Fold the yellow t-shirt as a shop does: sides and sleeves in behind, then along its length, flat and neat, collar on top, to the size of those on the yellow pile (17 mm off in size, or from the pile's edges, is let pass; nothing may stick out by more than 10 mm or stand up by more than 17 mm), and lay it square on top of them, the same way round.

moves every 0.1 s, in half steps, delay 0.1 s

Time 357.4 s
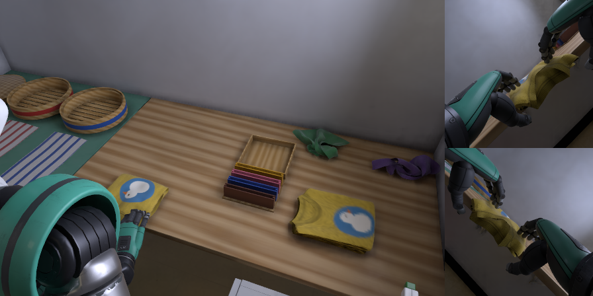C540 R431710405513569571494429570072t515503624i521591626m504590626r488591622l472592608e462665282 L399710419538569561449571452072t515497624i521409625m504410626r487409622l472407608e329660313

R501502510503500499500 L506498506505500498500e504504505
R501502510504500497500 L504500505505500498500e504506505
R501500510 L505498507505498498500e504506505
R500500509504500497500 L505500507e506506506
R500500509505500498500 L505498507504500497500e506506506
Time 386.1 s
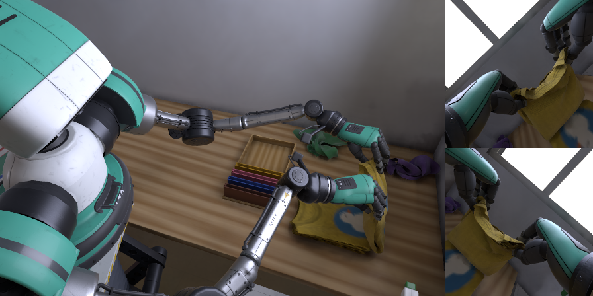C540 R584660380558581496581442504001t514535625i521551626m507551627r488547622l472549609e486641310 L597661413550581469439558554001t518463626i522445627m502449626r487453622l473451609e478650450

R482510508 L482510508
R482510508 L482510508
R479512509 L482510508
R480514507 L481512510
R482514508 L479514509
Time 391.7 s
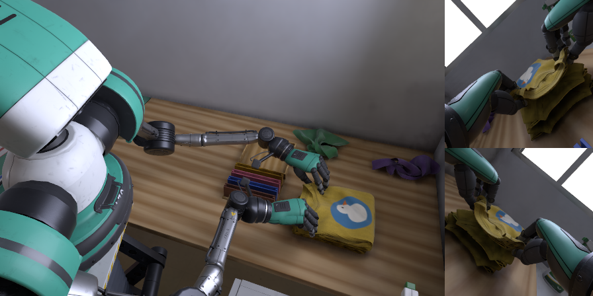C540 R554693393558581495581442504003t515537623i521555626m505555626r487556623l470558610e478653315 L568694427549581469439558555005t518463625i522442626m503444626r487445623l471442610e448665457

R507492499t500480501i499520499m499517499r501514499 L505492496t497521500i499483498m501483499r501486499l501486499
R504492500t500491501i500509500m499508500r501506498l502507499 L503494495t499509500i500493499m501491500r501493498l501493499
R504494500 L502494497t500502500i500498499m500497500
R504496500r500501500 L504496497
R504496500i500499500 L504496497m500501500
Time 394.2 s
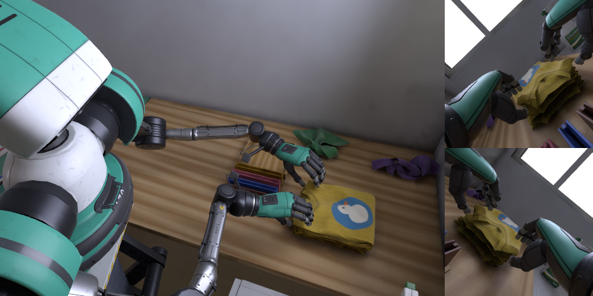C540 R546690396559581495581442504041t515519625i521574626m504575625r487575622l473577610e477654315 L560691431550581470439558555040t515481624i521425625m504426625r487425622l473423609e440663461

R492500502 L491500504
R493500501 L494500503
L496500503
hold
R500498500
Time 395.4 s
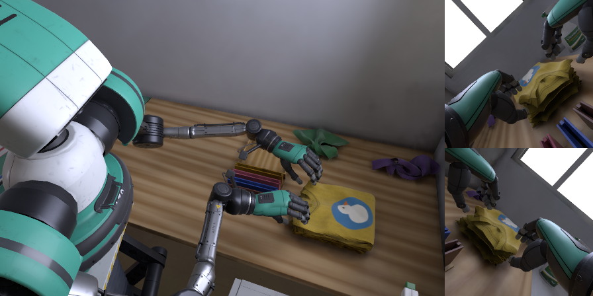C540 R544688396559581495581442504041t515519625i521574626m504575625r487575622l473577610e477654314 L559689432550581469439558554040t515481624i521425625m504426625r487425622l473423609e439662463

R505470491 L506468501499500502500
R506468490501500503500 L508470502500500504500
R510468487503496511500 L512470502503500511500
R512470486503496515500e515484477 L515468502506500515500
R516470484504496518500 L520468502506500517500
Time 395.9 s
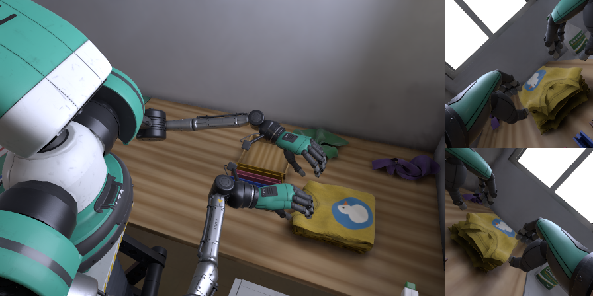C540 R545680394556583497583444504041t515519625i521574626m504575625r487575622l473577610e478653311 L561681432546583470437555555040t515481624i521425625m504426625r487425622l473423609e442658467

R520470481504496521500 L524470502507500520500
R522470478504494521500 L529470502507500520500
R524472477504494518500 L531470502507500520500
R527474476504496518500 L534474501505500519500
R528476474504496518500 L536476502506500517500
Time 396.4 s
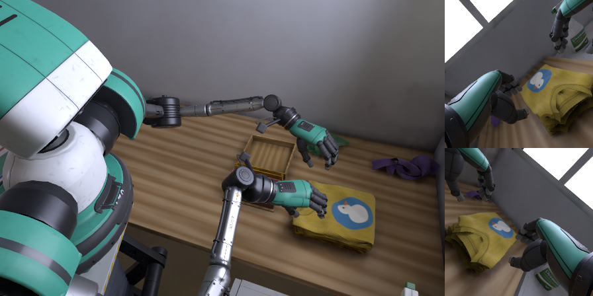C540 R550673389540591502591460506041t515519625i521574626m504575625r487575622l473577610e482648305 L567673433531592475428539558040t515481624i521425625m504426625r487425622l473423609e455650470

R528480474504494518500 L537478500506500517500
R531482474505494516500 L538480501507500516500
R530486475503496515500 L537484500506500515500
R527490476504498514500 L535488499505498512500
R525492480503498511500 L532492500505498512500
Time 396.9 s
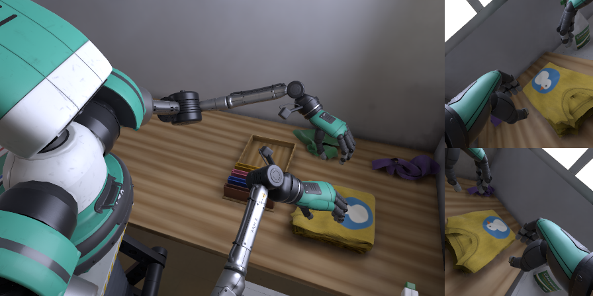C540 R557668383525597507596475509041t515519625i521574626m504575625r487575622l473577610e485644301 L576668433515597480423525559040t515481624i521425625m504426625r487425622l473423609e470643465

R520494481501498510500e508484491 L528492500504500509500
R511496488
R505498496 L504496500502500501500
hold
hold
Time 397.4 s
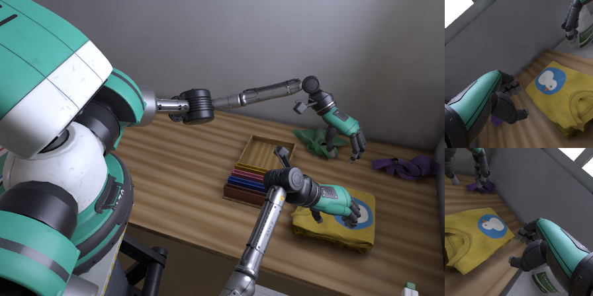C540 R562667379518598508598481510041t515519625i521574626m504575625r487575622l473577610e486642300 L582667433508598482422517560040t515481624i521425625m504426625r487425622l473423609e478639460

Lt501500500
Lt515494500i501489500m500495501
Lt541473493i502467496m500478503r499488501l499496499
Lt551452477i504444482m500452498r498465498l495485497
Lt535438461i505449476m500439485r496446487l490467487
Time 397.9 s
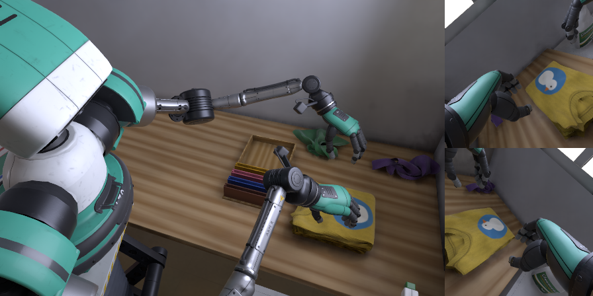C540 R562667379518598508598481510041t515519625i521574626m504575625r487575622l473577610e486642300 L582667433508598483422517560043t534473624i522411625m504418627r487422622l472422609e478639460

Lt497438455i503468478m500453480r496448477l490466483
Lt485461471i502487488m500476484r497468480l494475484
Lt488483487i501494494m500490491
Lt495495496m500491491r500495495l498493492
Lt498498499l499495495
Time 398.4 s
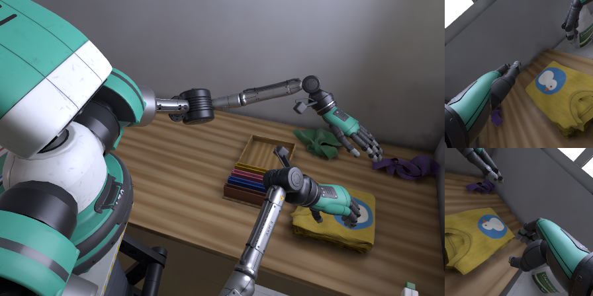C540 R562667379518598508598481510041t515519625i521574626m504575625r487575622l473577610e486642300 L582667434508598482422517560027t558398575i527357598m504353608r482358600l462382590e478639460

Rt515507500i501510500m500504501r500501500 Lt498499501i500499498
Rt540526493i502532495m500521503r499512501l499504499 Lt499500501l500499499
Rt551547478i504553484m500554495r498530500l495514497 Lr500500499l500500499
Rt536561462i504551477m501567479r496557485l491530489 Li500499498l499500500
Rt501562456i503532481m501551475r496551480l490536481 Lt501500500
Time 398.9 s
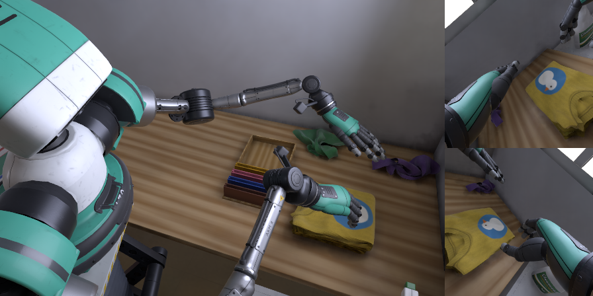C540 R562667379518598508598481510047t556542618i523607621m504601629r486589623l471583609e486642300 L582667434508598482422517560029t556396574i527358599m504346602r482356598l460377585e478639460

Rt485540471i502513489r498530483l493528481
Rt489516488i501507493m500509492r499511491 Ll501501500
Rt492505498i501505494r500506493l499506493
R500500500502500501500r500505494l499503497
R501498498506504501500m500501498 L500500500495496504500t499500500
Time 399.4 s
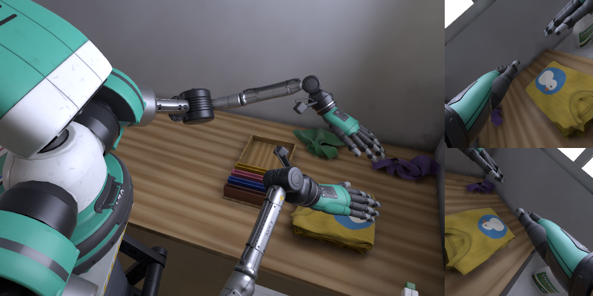C540 R562667379518598508598481510031t559602575i527642598m504654602r483641602l461621587e486642300 L582667434508598482422517560029t557396574i526359600m504346602r482356597l460378586e478639460

R502498497511508504500r500502498 L502500501492492509500
R502498497516510504500 L504498500491490511500
R504498497516512504500m500501498 L504498500490490513500
R505498496518514505500m500502497 L503498502488490514500
R505496496520514505500 L503498502487488515500
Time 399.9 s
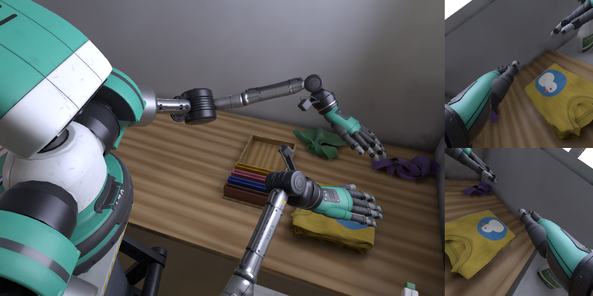C540 R562666379516597519599484500029t556604575i527644596m504651605r483645598l460623585e485644300 L582667433501597475416514552028t556396574i526359600m504346602r482356597l461378585e481638458

R504496497522514506500m500503497 L504498500487486515500
R505496498522516506500 L504498500486486517500
R506498497524516507500m500503496 L504498500486486517500
R506498497524516507500m500502497 L504500500485484519500
R506498497524518507500m500500499 L504500500485484519500
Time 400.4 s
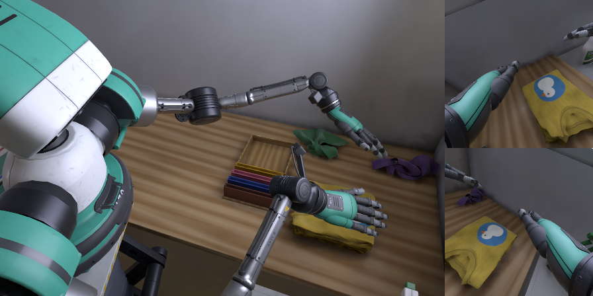C540 R564666379514593535598490485030t556604575i527644596m504654602r483645598l460623585e483647300 L583666433491593463409508541028t556396574i526359600m504346602r482355597l461378585e484636456

R506498497526520507500m500499501 L503500502484484521500
R508500498528520507500 L503498502484482521500
R508500498528520507500e489514499 L503500499483482522500
R508500498528520507500 L503500499483482522500
R508500498528520507500 L503500499483482522500
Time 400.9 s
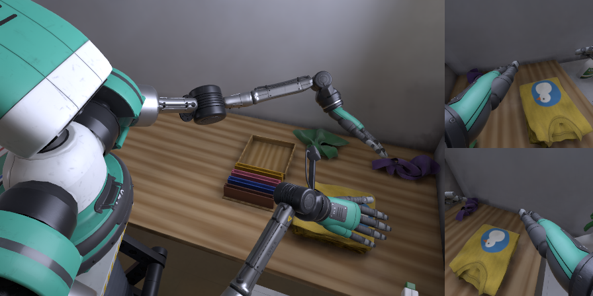C540 R566665379516583554594503467030t556604575i527644596m504653602r483645598l460623585e480651300 L583666432481583447404494526028t556396574i526359600m504346602r482355597l461378585e487633453

R507500499528520507500 L503500499483482522500
R509500500530520508500 L503502499483482522500
R509502500529520509500e493508501 L501500498483482522500
R508502502529522509500e497502494 L499502497483482522500
R509500500530522508500e495504497 L501502498481482521500
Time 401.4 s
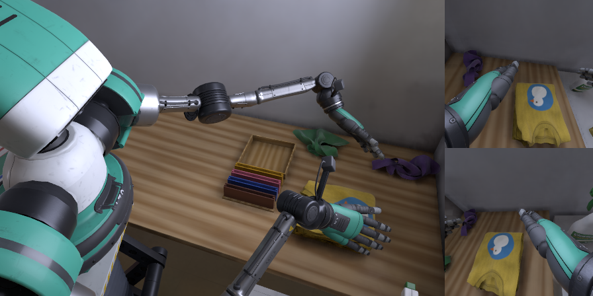C540 R569665379523565572585523452030t556604575i527644596m504653602r483645598l460623585e477655301 L584666431475566429404475510028t556396574i526359600m504346602r482355597l461378585e491629449

R508504502530520508500e494506499 L501502498480480523500
R510502503528520507500e497504498 L499502497482480524500
R510502503528522507500e496506503 L497502496483482522500
R510502503527522508500e496504503 L498502495483484522500
R509502505527520508500e497502501 L498504495483484522500
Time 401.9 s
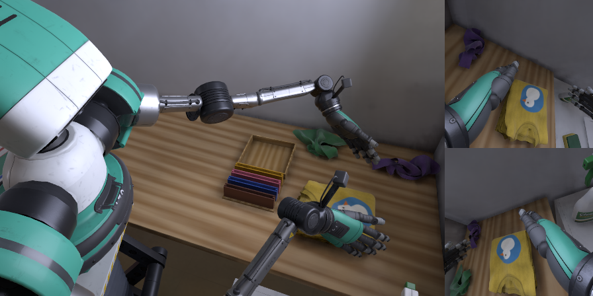C540 R571665380534548581573541445030t556604575i527644596m504653602r483645598l460623585e475656301 L584666430477549416409458501028t556396574i526359600m504346602r482355597l461378585e492629448

R509502505528518507500e494506506 L498502495482482520500
R509504505527518506500e489512515 L496502495484482521500
R508502507526518507500e489512519 L496502495484484521500
R508500507524518507500 L497502494485486519500
R508504507518518508500 L495504493488486516500
